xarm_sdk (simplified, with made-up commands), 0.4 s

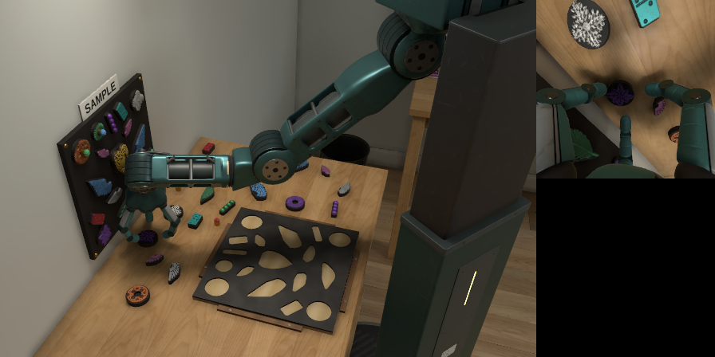R 378 451 36, 4 3 -100, -94 35 -3, 62, tips 0 -39 146, 34 20 146, -34 20 146. Base. Camera -559 722 906, 67 -43 -61, -54 -84 0
arm.set_servo_cartesian([378.0, 451.4, 35.9, -178.5, 2.4, -110.2])
arm.set_gripper_position(359)
arm.move_thumb(0.0, -39.2, 146.2)
arm.move_index(34.2, 19.8, 145.9)
arm.move_middle(-34.5, 19.9, 146.1)
base.move(0.0, 0.0, 0.0)

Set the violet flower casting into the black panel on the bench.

arm.set_servo_cartesian([380.4, 453.4, 29.9, -178.4, 2.5, -110.0])
arm.set_gripper_position(356)
arm.move_thumb(0.0, -39.3, 146.1)
arm.move_index(34.5, 19.2, 146.0)
arm.move_middle(-34.3, 20.1, 146.2)
base.move(0.2, 0.0, 0.0)
